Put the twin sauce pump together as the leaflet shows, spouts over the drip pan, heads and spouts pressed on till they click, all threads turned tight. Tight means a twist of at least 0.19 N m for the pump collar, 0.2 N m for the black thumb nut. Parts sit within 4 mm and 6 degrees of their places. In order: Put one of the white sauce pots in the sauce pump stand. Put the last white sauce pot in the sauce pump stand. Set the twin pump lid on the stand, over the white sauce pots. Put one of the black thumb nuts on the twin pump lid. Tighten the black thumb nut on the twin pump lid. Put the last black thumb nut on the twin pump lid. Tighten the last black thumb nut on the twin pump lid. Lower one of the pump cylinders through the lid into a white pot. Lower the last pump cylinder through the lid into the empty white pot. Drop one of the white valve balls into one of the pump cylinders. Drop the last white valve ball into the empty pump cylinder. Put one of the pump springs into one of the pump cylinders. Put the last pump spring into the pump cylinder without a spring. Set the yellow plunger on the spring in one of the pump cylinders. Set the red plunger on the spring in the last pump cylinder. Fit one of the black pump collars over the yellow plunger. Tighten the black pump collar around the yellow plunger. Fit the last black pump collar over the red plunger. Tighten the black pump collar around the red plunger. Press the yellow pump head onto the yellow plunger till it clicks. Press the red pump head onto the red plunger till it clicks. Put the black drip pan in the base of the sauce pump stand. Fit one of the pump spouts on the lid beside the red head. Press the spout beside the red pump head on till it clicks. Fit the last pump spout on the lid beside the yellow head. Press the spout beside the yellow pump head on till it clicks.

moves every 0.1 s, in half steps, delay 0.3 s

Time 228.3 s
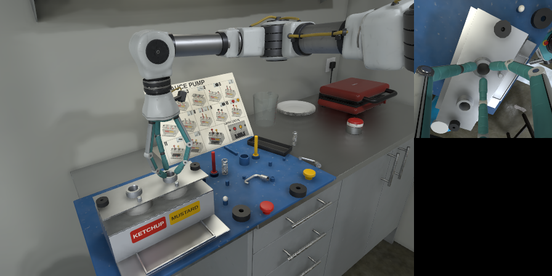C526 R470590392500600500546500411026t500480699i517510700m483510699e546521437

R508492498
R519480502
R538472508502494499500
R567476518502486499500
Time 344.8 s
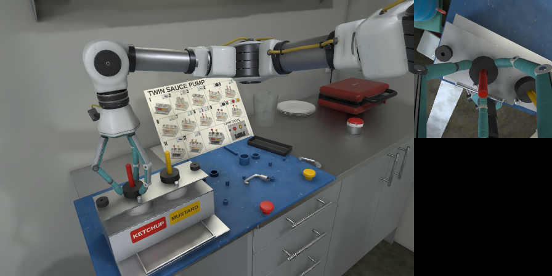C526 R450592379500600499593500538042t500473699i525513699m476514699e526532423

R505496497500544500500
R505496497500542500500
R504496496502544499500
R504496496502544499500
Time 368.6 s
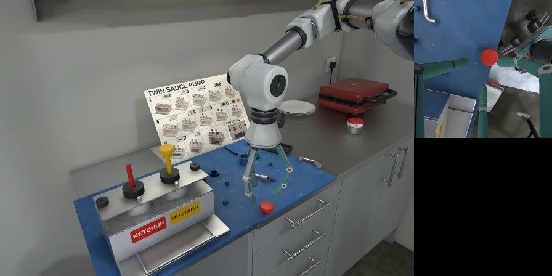C526 R530612393500600500530500405055t500466699i529517699m470517700e590503447

hold
hold
hold
hold
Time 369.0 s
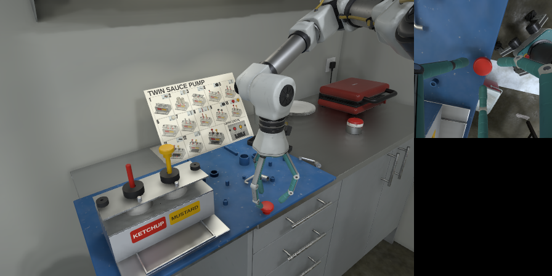C526 R533616393500600500530500405055t500466699i529517699m470517700e591503447

hold
R499498498
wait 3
R502504495
R502512495
R502522495
R501528497
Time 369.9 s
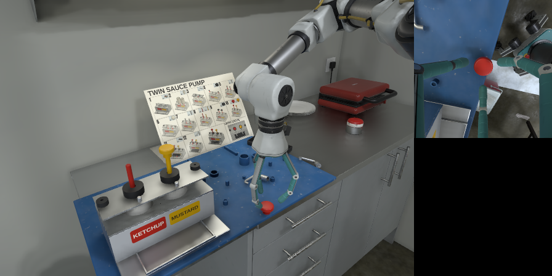C526 R533616393500600500530500405055t500466699i529517699m470517700e590503447

R501524497
R501516497
R501508497
hold
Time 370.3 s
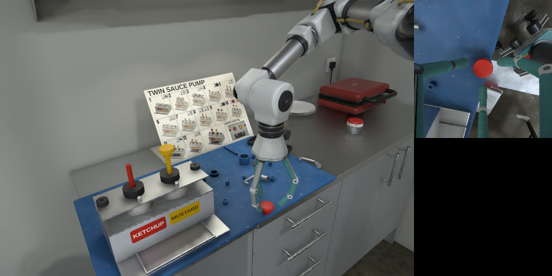C526 R533620393500600500530500405055t500466699i529517699m470517700e588505447

hold
hold
Rt500502500i498499500m502498500
Rt500505500i496498500m504497500
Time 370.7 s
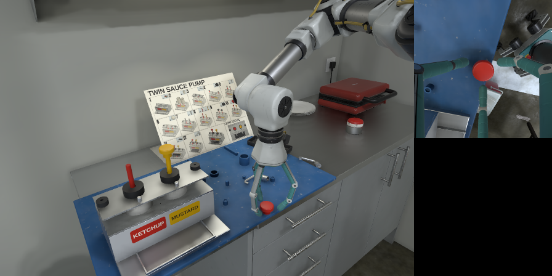C526 R533622392500600500530500405055t500466699i529517699m470517700e587506447

Ri496498500m504498500
Rt500505500i496498500m505498500
Rt500505500i496498500m505498500
Rt500505500i497498500m504497500
Rt500505500i497498500m504497500
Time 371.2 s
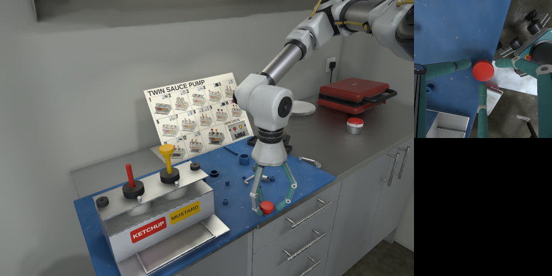C526 R533622392500600500530500405046t500471699i526515699m474515700e587506447

Rt500504500i497498500m504497500
Rt500505500i497498500m504498500
Rt500502499m503498499
R503498496t500507497i491494497m510495496
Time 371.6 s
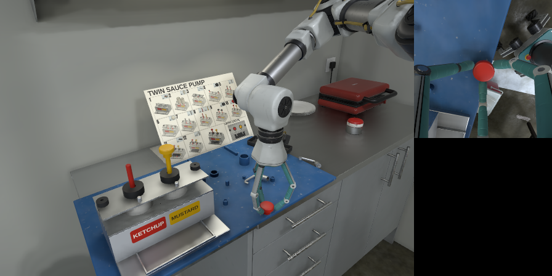C526 R533622392500600500530500405034t500477700i522513699m480511700e587506447

Rt500512496i484491495m516491494
R501494497t500513496i482490494m517490494
R493478495
R479456493
R454434489
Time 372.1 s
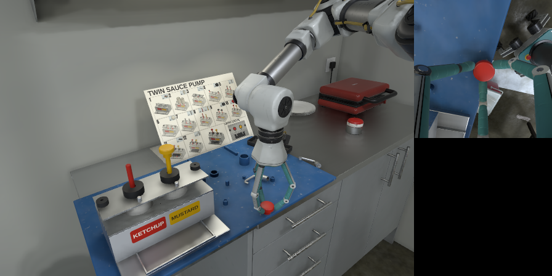C526 R533622392500600500530500405031t500479699i521512699m482511699e587506447

R432420485
R412410481
R403406481
R401402480
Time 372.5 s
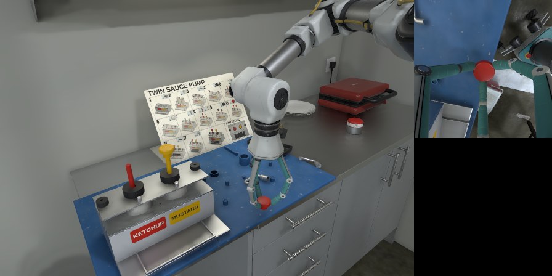C526 R529616392500600500530500405031t500479698i520512699m482511699e587506447

R403402479
R403402479500502500500e417536486
R403402479
R401400480
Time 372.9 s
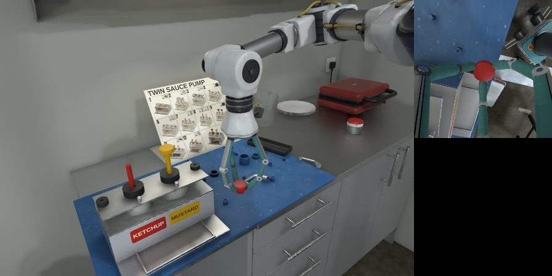C526 R512599389500600500530500405031t500479698i520512699m482511699e577514447

R403402479
R400404478
R397412477e400492456
R386438477e402478451
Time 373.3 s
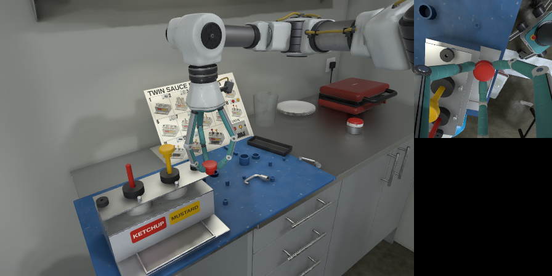C526 R493581386500600499529499404031t500479698i520512699m482511699e560521443

R378468474e406472446
R378494476e414478444
R388508477
R419518485
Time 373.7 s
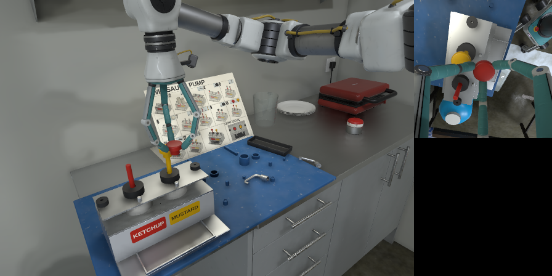C526 R473566383501600499529499404031t500479698i520512699m482511699e540520434

R453522490
R479516495t500511497i483489493m517491494
hold
hold
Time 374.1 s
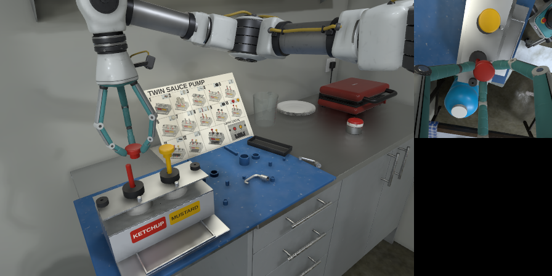C526 R452567379501600499529499404031t500479698i520512699m482511699e525518424

hold
R504498498
hold
hold
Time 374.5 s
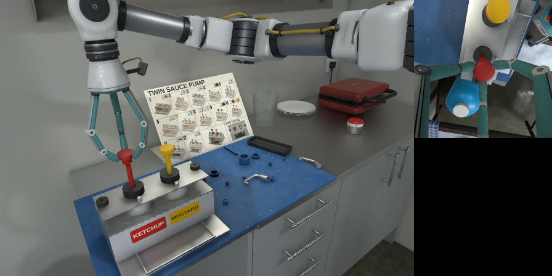C526 R449569378500600500529500404031t500479698i520512699m482511699e523519423

R504498498
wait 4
R504500498
R504504498
R504508498
R502510499
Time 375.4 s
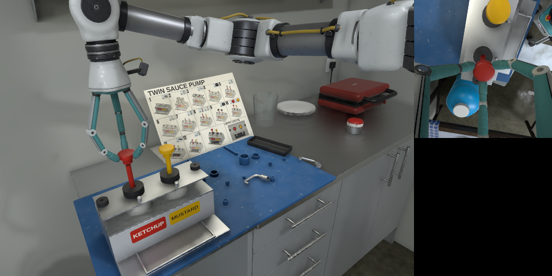C526 R449569379500600500529500404031t500479698i520512699m482511699e524519423

R501510497
R501508497
R504498498
hold
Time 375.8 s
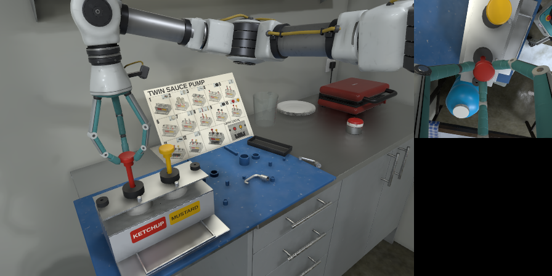C526 R450571379500600500529500404031t500479698i520512699m482510699e524519423

hold
R501498497
hold
hold
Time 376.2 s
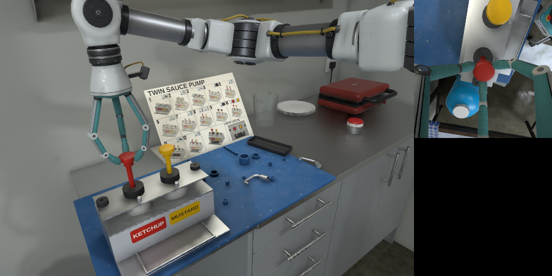C526 R450571379500600500529500404031t500479698i521512699m482510699e524519423

R503498496i482491494m516491495
Rt500519494i472485489m525485490
Rt500527490i463480483m535480484
R503504496t500528490i463479482m536480483
R504512498i463478483
R502518499t500526491
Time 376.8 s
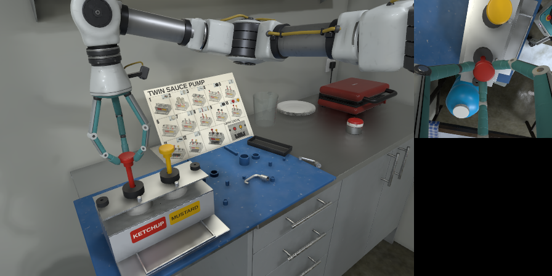C526 R450571379500600500529500404030t500479698i520512698m482510699e524519423

R502524499
R501528497
R501534497t500528490i464479484
hold
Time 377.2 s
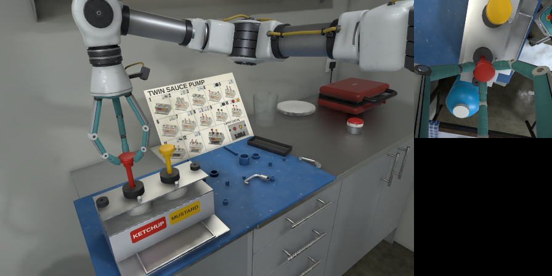C526 R450571379499600500529500404029t500480698i520512698m482510698e524520423

R500532500
R500524500
R500514500
R501514497
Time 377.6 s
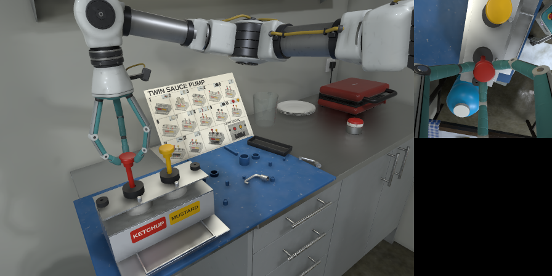C526 R450572379499600500529500404029t500480698i520512698m483510697e524520423

hold
R504514498
hold
hold
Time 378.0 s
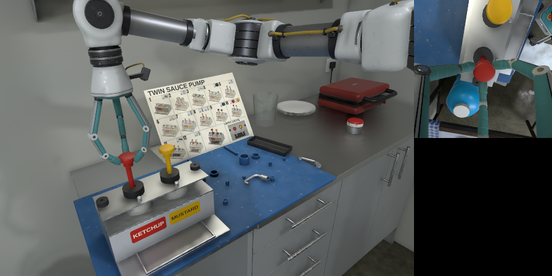C526 R449572379499600500529500404029t500480698i520512698m483510697e524520423

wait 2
R502520499
R502524499
R502528499
R501532497
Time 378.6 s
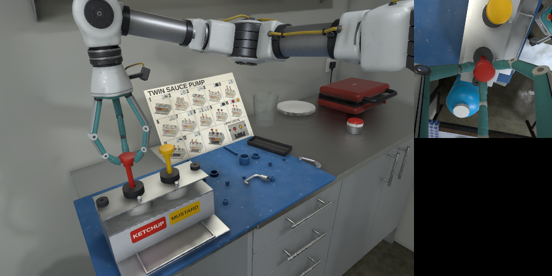C526 R450572379499600500529500404029t500480698i520512698m483510697e524520423

R501536497
R501540497
R502540499
R500538500
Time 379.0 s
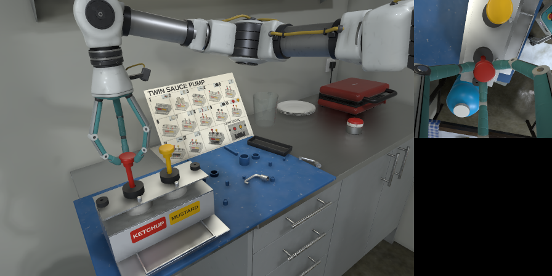C526 R450572379499600499529500404029t500480698i521512698m483510697e524520423

R500526500
R499514498
R501512497
hold
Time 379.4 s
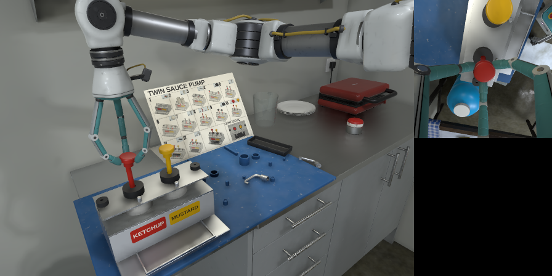C526 R450572379498600500529500404029t500480697i521512698m483510697e524520423

hold
hold
hold
R502520499
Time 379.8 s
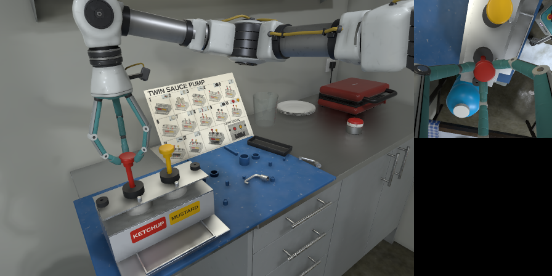C526 R450572379499600500529500404029t500480697i521512699m483510697e524520423

R502526499
R502532499
R502536499
R502542499
R502546499
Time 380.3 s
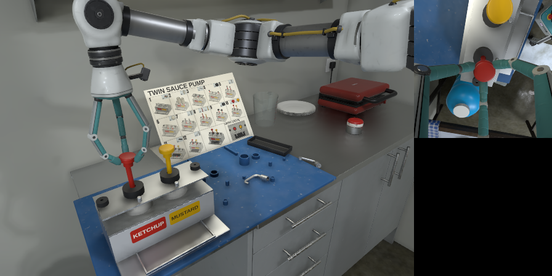C526 R449572379499600500529500404029t500480697i521512698m484510697e524520423

R502546499
R500544500
R500528500
R500514500
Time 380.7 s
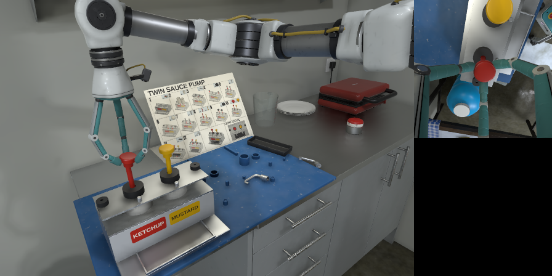C526 R450572379498600499529500404030t500480697i522512698m484511696e524520423

R499512498
R501512497
hold
hold
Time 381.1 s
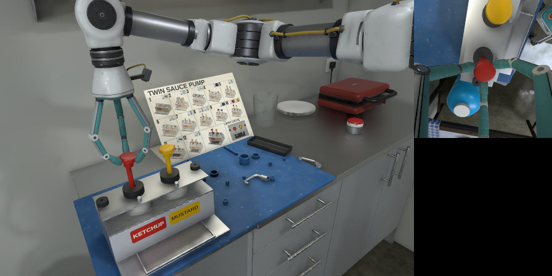C526 R450572379498600500529500404029t500480697i522512699m484511697e524520423

R504510498
R504508498
R504502498
R504496498
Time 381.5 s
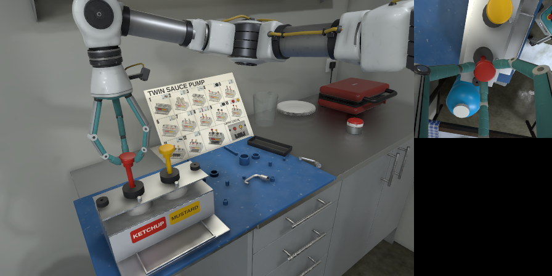C526 R449572379499600500529500404029t500480697i522512699m484511697e524520423

R504492498
R503488496
R503486496i464478483m536479483
R503488496
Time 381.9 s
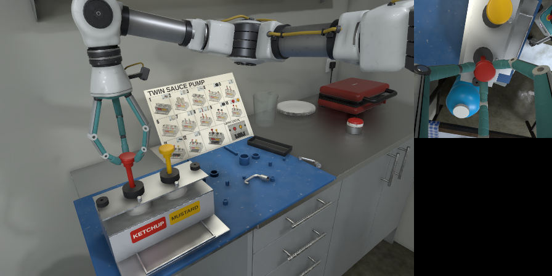C526 R450571379500600500529500404029t500481697i521512699m483511697e524520423

hold
hold
hold
R501496497499500498500
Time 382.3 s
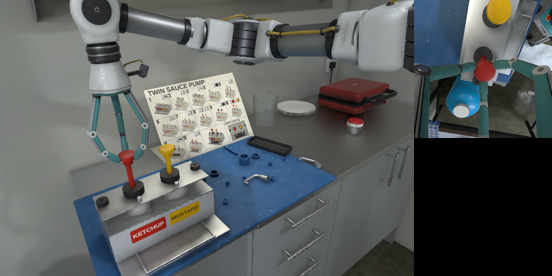C526 R449570379500600500529500404029t500481697i521512699m483511698e524519423

R499498498499500494500
R497500499498500492500
R497504499
R499504498498500496500
R504504498
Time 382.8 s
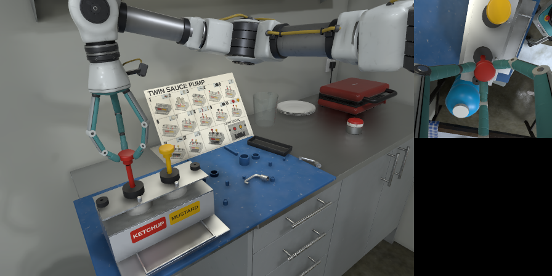C526 R449570379502600499529499404029t500481697i521512699m483511698e523519422

R504504498
R503504496
R503504496
R503504496
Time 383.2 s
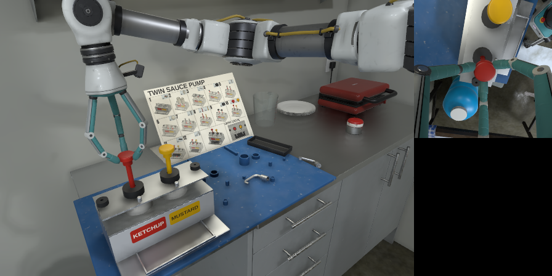C526 R449571379505600498529497404029t500481697i521512699m483511698e522519421

hold
hold
hold
R502506499
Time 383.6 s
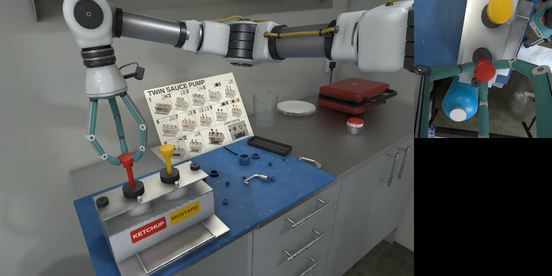C526 R449572379505600498529497404029t500481697i521512699m483511698e522520421

R504512498
R504516498
R504520498i464478484m537479483
R502522499
R502524499
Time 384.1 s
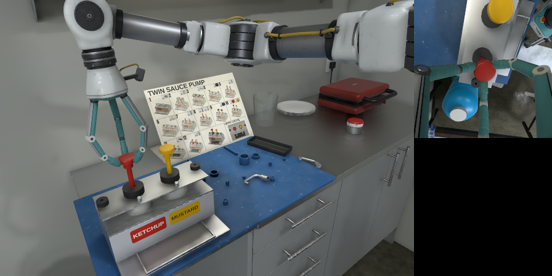C526 R449573379505600498529497404029t500481697i521512699m483511698e522520421

hold
hold
R504504498
R504496498
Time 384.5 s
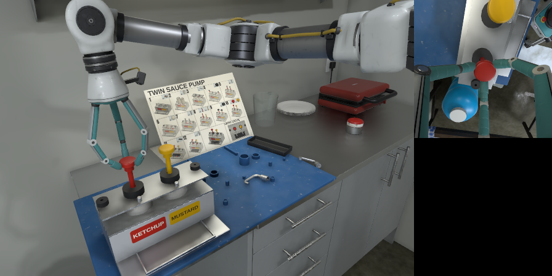C526 R449575379504600498529497404030t500481697i522511699m484512698e522521421

R502496499
hold
hold
Ri462480484m535478483
hold
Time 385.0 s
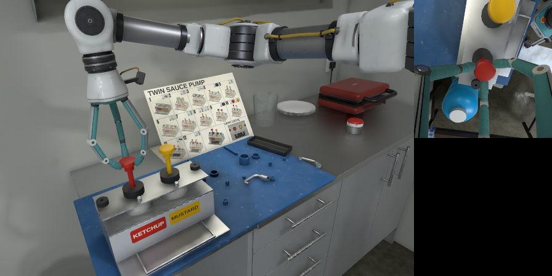C526 R449574379505600498529497404029t500481697i522511699m485512698e522521421

Rt500520494i470485489m527483488
Rt500507498i490494497m510494497
R503496496t500499500i501500500m500501500
Rt500499500i501500500m499501500
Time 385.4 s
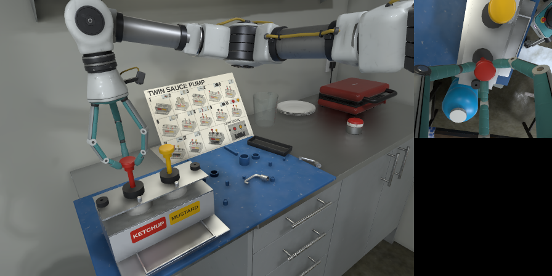C526 R449574379505600498529497404029t500481697i522511699m485512698e522521421

Rt500499500i501501500m499501500
Rt500498500i501501500m499500500
Rt500494500i504503500m494503500
Rt500493501m492503501
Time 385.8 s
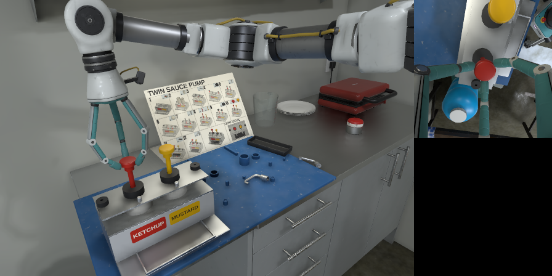C526 R449574379505600498529497404034t500478698i525512699m483513698e522521421

Rt500494501i501502500m493502501
Rt500497501m496500501
R504494498t500498501
R507476501m499500500
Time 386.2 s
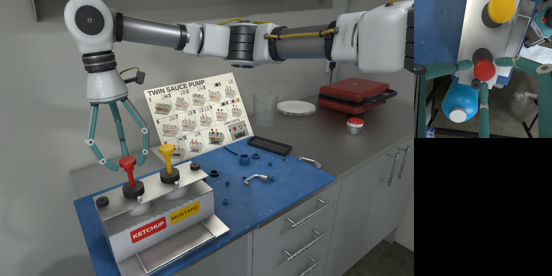C526 R449574379505600498529497404047t500471698i528515700m476516699e522521421

R513456509m499500500
R536448531e534466532
R561452559e563466554
R584468583501500502500e591474571
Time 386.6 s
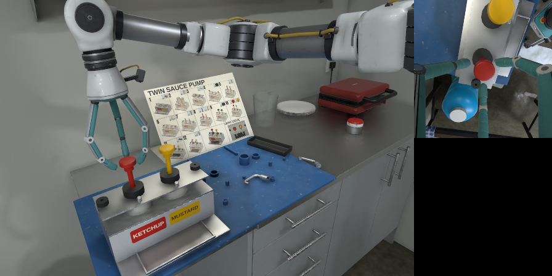C526 R449572379505600498529497404049t500469699i528516700m473516699e522520421

R596486593
R599504596
R599516596
R597530592500500500500
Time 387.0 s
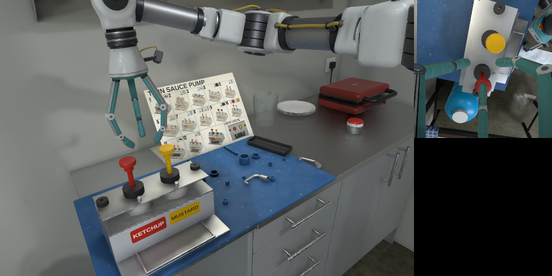C526 R460565391504600499529498404050t500469700i528516700m473516700e532515430

R595540591
R593550588
R590554587
R590556587501498502500
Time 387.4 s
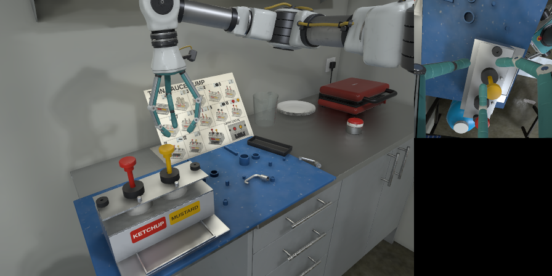C526 R478569409503600499529498404050t500469700i528516700m473516700e554515441

R591554589
R593554588
R590556587
R588556588
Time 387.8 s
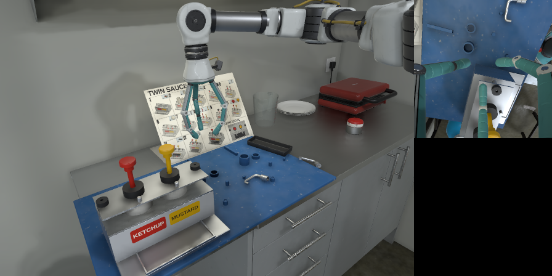C526 R494580425502600499530498405050t500469700i528516700m473516700e577512446

R589556590503500501500
R591556589
R593556588501500502500
R591556589
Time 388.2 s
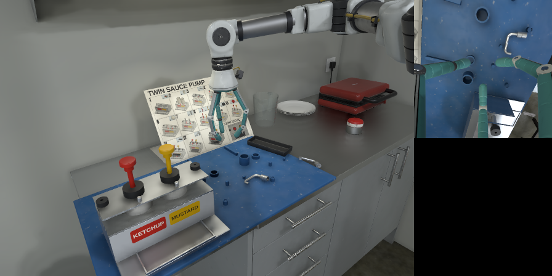C526 R511590442502600499530498405050t500469700i528516700m473516700e596507446

R591556589501500502500e554490487
R591556589e547498488
R588554586502500504500
R583552582
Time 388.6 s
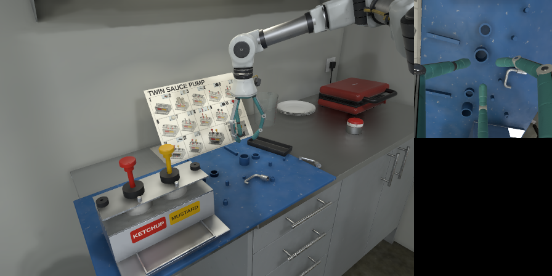C526 R528601459502600499530499405050t500469700i528516700m473516700e609501444

R574548573
R555542553
R537534533
R516518514
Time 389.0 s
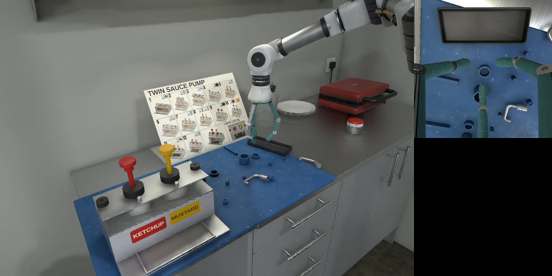C526 R543612475500600499530499405050t500469700i528516700m473516700e617500441

R506506504
hold
hold
hold
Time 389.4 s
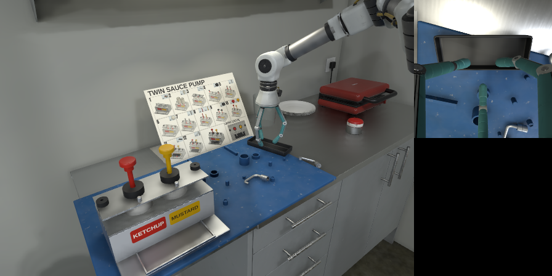C526 R550618481500600500530500405050t500469700i528516700m473516700e619501441

hold
R496496496
hold
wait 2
R501498497
